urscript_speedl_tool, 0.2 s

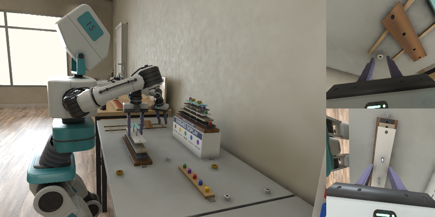R -138 374 1159, 0 100 0, 94 0 33, 55. L 16 443 1668, 18 91 37, -90 0 44, 45. Base. Camera 477, 1 20 98, 100 -4 0

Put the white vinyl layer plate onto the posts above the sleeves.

speedl(in_tool([0.000, -0.005, 0.054, 0.00, 0.00, 0.00]), a=5) # right
rq_move(165) # right
speedl(in_tool([0.024, 0.001, 0.053, 0.00, 0.00, 0.00]), a=5) # left
rq_move(165) # left
set_base([0.000, 0.000, 0.00])
